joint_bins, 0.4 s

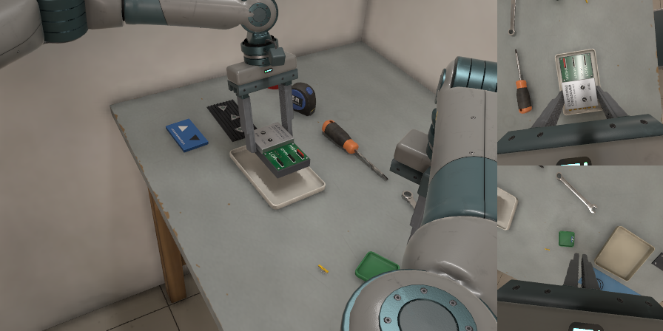R joints 94 11 -90 52 -87 93 -159, 776 -88 143, 0 0 -100, 35 -94 0, 8. L joints 92 36 -100 60 108 -78 -70, 761 301 71, 0 -24 -97, -100 2 0, 75. Torso joints 624. Camera 321 -373 713, 37 65 -66, 87 -50 0

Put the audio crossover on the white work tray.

127 128 129 128 127 128 128 18 119 126 125 123 128 137 122 129 129
